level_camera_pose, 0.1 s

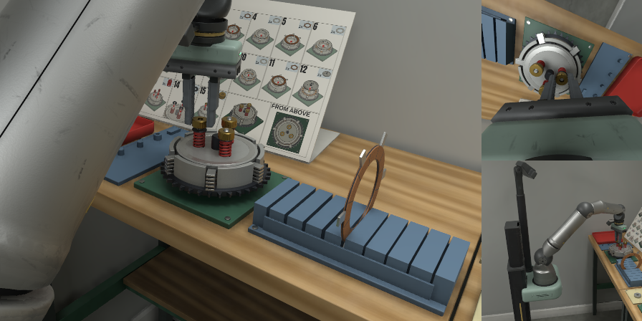R -45 261 701, 0 100 0, -99 0 17, 24. Camera 372, 3 43 90, 100 -7 0
R489565425500600500401500517024

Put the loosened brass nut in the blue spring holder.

R489565425500600500401500514000
